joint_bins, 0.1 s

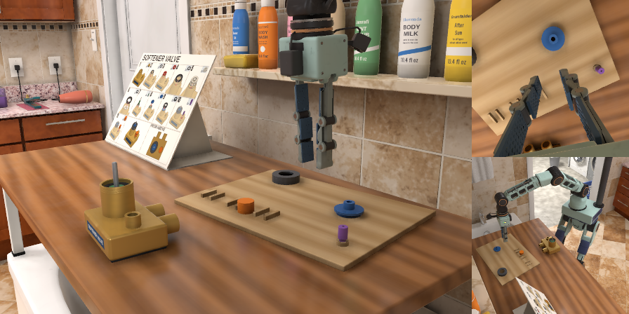R joints 5 51 -28 62 22 69 0, 644 -210 123, 5 -3 -100, -50 -86 0, 34. Torso joints 341. Base. Camera -39 -463 302, 83 49 -25, 50 -86 -2

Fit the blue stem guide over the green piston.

136 141 130 108 129 134 128 63 128 128 128 128
